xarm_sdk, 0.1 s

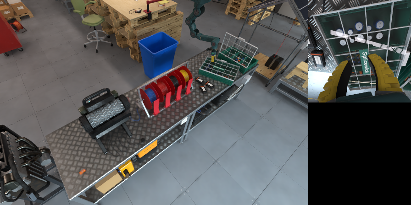R 351 39 199, 20 7 -98, -46 89 -3, 41. Base. Camera 1233 -1569 1492, -49 37 -79, 61 80 0
arm.set_servo_cartesian([350.8, 39.0, 199.0, -178.5, 12.0, -152.0])
arm.set_gripper_position(379)
base.move(0.0, 0.0, 0.0)

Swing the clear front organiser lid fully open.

arm.set_servo_cartesian([346.8, 63.1, 198.5, -175.4, 15.8, -142.7])
arm.set_gripper_position(371)
base.move(0.0, 0.3, 0.0)
